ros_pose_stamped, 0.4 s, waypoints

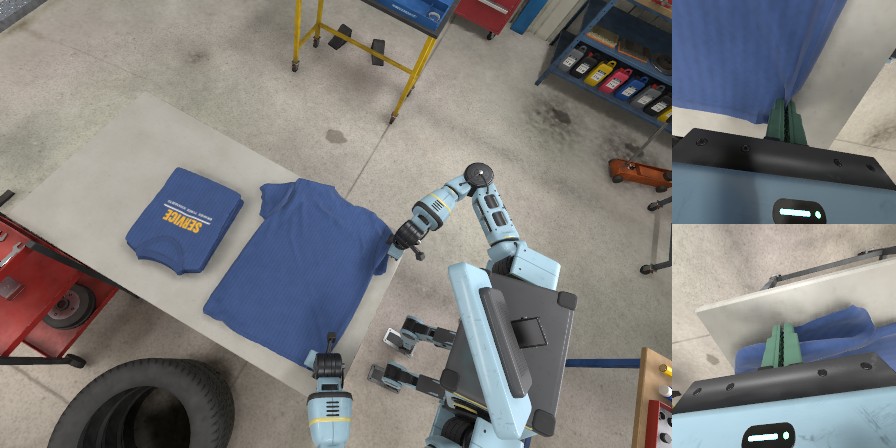R 397 -239 837, 0 0 -100, 2 100 0, 3. L 457 249 837, 1 -1 -100, -100 0 -1, 3. Base. Camera 578 301 2043, 5 -40 -91, -88 -45 15
right_pose: {position: {x: 0.3970, y: -0.2389, z: 0.8371}, orientation: {x: -0.011, y: -1.000, z: 0.000, w: 0.002}}
right_gripper: {position: 0.0030}
left_pose: {position: {x: 0.4568, y: 0.2490, z: 0.8369}, orientation: {x: -0.706, y: 0.708, z: -0.009, w: 0.001}}
left_gripper: {position: 0.0032}
base: {forward: 0.0000, left: 0.0000, turn_left: 0.000}

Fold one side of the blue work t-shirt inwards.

right_pose: {position: {x: 0.3750, y: -0.2275, z: 0.8436}, orientation: {x: -0.011, y: -1.000, z: 0.000, w: 0.003}}
right_gripper: {position: 0.0002}
left_pose: {position: {x: 0.4544, y: 0.2485, z: 0.8420}, orientation: {x: -0.706, y: 0.708, z: -0.008, w: 0.000}}
left_gripper: {position: 0.0011}
base: {forward: -0.0001, left: -0.0002, turn_left: 0.000}
